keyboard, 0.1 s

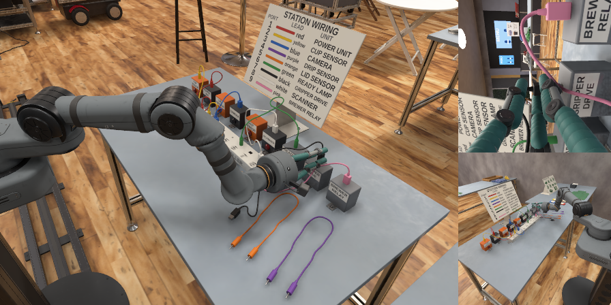R 264 577 720, 82 11 56, 32 72 -61, 20. Base. Camera 694, 0 62 78, 100 0 0

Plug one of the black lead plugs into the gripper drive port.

> f2 x20
